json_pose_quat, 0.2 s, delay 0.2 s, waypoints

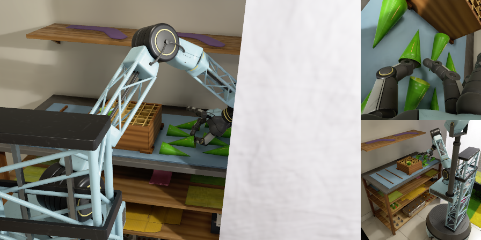R 662 -306 54, 25 69 -68, 84 19 50, 9, tips 0 -17 176, 30 124 157, 0 15 178, -30 123 158. Base. Camera -720 -345 781, 90 7 -43, 9 -99 4
{"arm": {"position": [0.662, -0.306, 0.054], "rotation": [0.093, -0.505, -0.764, -0.391], "gripper": 0.009, "thumb": [0.000, -0.017, 0.176], "index": [0.030, 0.124, 0.157], "middle": [0.000, 0.015, 0.178], "ring": [-0.030, 0.123, 0.158]}, "base": [0.000, 0.000, 0.000]}

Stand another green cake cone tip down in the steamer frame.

{"arm": {"rotation": [0.091, -0.503, -0.768, -0.387], "gripper": 0.001, "thumb": [0.000, -0.009, 0.176], "index": [0.030, 0.125, 0.157], "middle": [0.000, 0.008, 0.178], "ring": [-0.030, 0.125, 0.157]}}
